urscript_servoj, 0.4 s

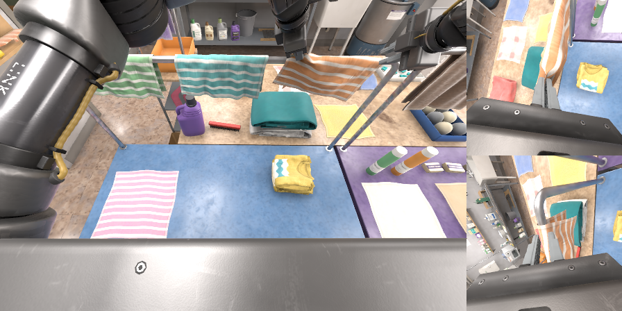R joints 133 60 -122 112 -59 -13 -132, 607 -424 1359, 70 -1 -71, -71 0 -70, 17. L joints 110 -13 -92 56 -62 6 69, 627 -188 1354, 37 -44 -82, -91 1 -42, 2. Torso joints 945. Base. Head 0 58. Camera 118 0 1626, 53 0 -85, 0 -100 0
servoj([2.3283, 1.0534, -2.1316, 1.9492, -1.0383, -0.2224, -2.2975]) # right
rq_move(216) # right
servoj([1.9216, -0.2351, -1.6052, 0.9809, -1.0878, 0.1066, 1.2119]) # left
rq_move(250) # left
set_torso([0.945])
set_base([0.000, 0.000, 0.0000])
set_head([-0.0013, 1.0134])

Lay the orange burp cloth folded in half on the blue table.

servoj([2.2539, 1.1934, -2.1227, 2.1138, -0.8486, -0.5253, -2.3790]) # right
servoj([1.9193, -0.2375, -1.6082, 0.9734, -1.0849, 0.1086, 1.2072]) # left
rq_move(244) # left
set_base([0.000, 0.000, -0.0001])
